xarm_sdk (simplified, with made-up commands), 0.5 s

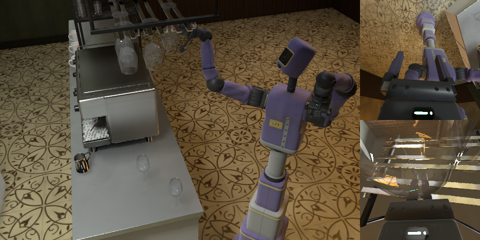R 210 -534 1057, 53 -75 39, 82 58 -1, 7. L 290 160 831, -1 0 -100, 0 -100 0, 68. Camera 1455 275 1666, -67 -41 -61, -51 86 -2
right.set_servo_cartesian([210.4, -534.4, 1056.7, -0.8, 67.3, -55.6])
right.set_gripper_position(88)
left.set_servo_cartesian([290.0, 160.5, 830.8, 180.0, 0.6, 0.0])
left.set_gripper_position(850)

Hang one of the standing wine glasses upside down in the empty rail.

right.set_servo_cartesian([209.7, -533.7, 1057.2, -0.1, 66.8, -55.3])
right.set_gripper_position(300)
left.set_servo_cartesian([289.8, 160.4, 830.9, 180.0, 0.5, 0.0])
